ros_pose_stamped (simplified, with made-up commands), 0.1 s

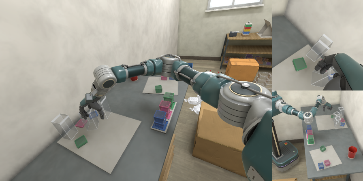R 546 -380 178, 1 4 -100, 95 -31 0, 68, tips 15 5 124, 24 88 126, 6 88 125, -10 40 66, -22 39 60. Base. Camera 339 59 577, -2 -83 -56, -99 11 -13
pose: {position: {x: 0.5456, y: -0.3801, z: 0.1782}, orientation: {x: -0.810, y: -0.586, z: -0.019, w: 0.014}}
gripper: {position: 0.0681}
thumb: {thumb_x: 0.0155, thumb_y: 0.0052, thumb_z: 0.1242}
index: {index_x: 0.0240, index_y: 0.0884, index_z: 0.1258}
middle: {middle_x: 0.0065, middle_y: 0.0882, middle_z: 0.1253}
ring: {ring_x: -0.0100, ring_y: 0.0402, ring_z: 0.0661}
little: {little_x: -0.0216, little_y: 0.0387, little_z: 0.0599}
base: {forward: 0.0000, left: 0.0000, turn_left: 0.000}

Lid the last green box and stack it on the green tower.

pose: {position: {x: 0.5942, y: -0.3810, z: 0.1441}, orientation: {x: -0.881, y: -0.472, z: -0.017, w: 0.007}}
thumb: {thumb_x: 0.0155, thumb_y: 0.0046, thumb_z: 0.1243}
index: {index_x: 0.0240, index_y: 0.0890, index_z: 0.1257}
middle: {middle_x: 0.0065, middle_y: 0.0881, middle_z: 0.1253}
ring: {ring_x: -0.0100, ring_y: 0.0403, ring_z: 0.0661}
little: {little_x: -0.0212, little_y: 0.0391, little_z: 0.0595}
base: {forward: -0.0002, left: -0.0002, turn_left: 0.000}
